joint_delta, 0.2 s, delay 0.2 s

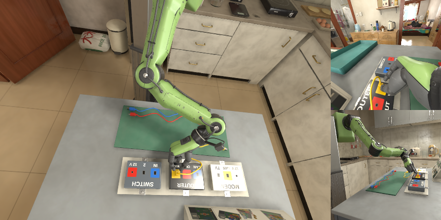R joints -1 45 83 -104 162, 326 -615 933, 23 -55 -80, -93 -37 -1, 4, tips 15 33 124, 16 60 125, 6 43 74, -10 40 66. Torso joints 827. Base. Camera 252 -754 1538, -11 50 -86, 91 40 12

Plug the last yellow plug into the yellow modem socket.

R481498545466512501t500500500i500501500m500500500r500500500 B500500500
